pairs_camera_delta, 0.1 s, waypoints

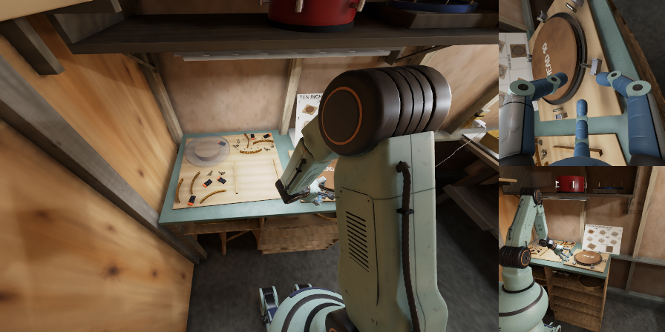R 292 102 717, 65 12 75, -55 76 36, 46, tips 0 -31 147, 27 15 147, -27 16 147. Base. Head -5 50. Camera 708, 0 -64 -76

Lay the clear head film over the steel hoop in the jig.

position x=-10 y=-21 z=-9 rotation rx=+2.2 ry=-1.0 rz=+4.2 grip=-1 thumb thumb_x=+0 thumb_y=+0 thumb_z=+0 index index_x=+0 index_y=+0 index_z=+0 middle middle_x=+1 middle_y=-1 middle_z=+0 | base forward=-1 left=+0 turn_left=+0.0 | head pan=+0.1 tilt=+0.0
